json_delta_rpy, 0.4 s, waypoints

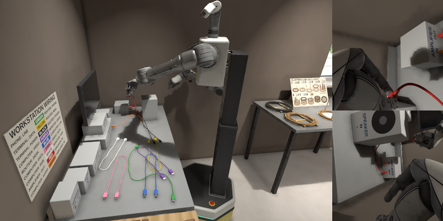R 408 -442 203, 53 -37 -77, 58 82 0, 14, tips 15 30 134, 16 72 135, 7 47 80, -11 43 71. L 701 -108 217, 24 49 -84, -89 46 1, 0, tips 17 -41 134, 17 -63 135, 7 -49 67, -11 -47 60. Base. Camera 29 1286 776, 22 -88 -42, -97 -24 1

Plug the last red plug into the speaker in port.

{"right": {"position": {"x": 0.0, "y": 0.5, "z": 0.7}, "grip": 0.14, "thumb": {"thumb_x": -0.1, "thumb_y": 0.1, "thumb_z": 0.0}, "index": {"index_x": 0.0, "index_y": -0.1, "index_z": -0.1}, "middle": {"middle_x": -0.1, "middle_y": -0.3, "middle_z": -0.2}, "ring": {"ring_x": 0.0, "ring_y": 1.0, "ring_z": -1.3}}, "left": {"position": {"x": -6.8, "y": -45.2, "z": 6.9}, "rotation": {"roll": -0.5, "pitch": -0.3, "yaw": -4.7}, "thumb": {"thumb_x": 1.5, "thumb_y": -17.0, "thumb_z": -7.1}, "index": {"index_x": 2.7, "index_y": 17.0, "index_z": -7.0}, "middle": {"middle_x": -0.1, "middle_y": 0.4, "middle_z": 0.5}, "ring": {"ring_x": 0.0, "ring_y": 0.6, "ring_z": 0.1}}, "base": {"forward": 0.8, "left": 0.0, "turn_left": 0.0}}
